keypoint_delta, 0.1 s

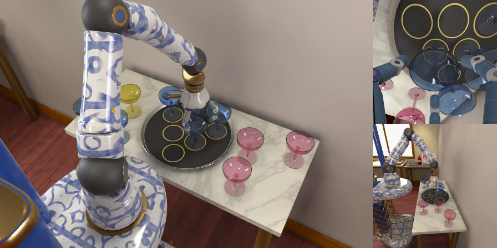R 2 885 795, 1 100 0, 48 0 88, 92, tips 0 -54 147, 47 27 146, -47 27 146. Base. Camera 1011, -2 75 66, 100 3 0

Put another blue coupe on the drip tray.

R491472501498499495502499503t500500500i500500500m500501500 B500500500
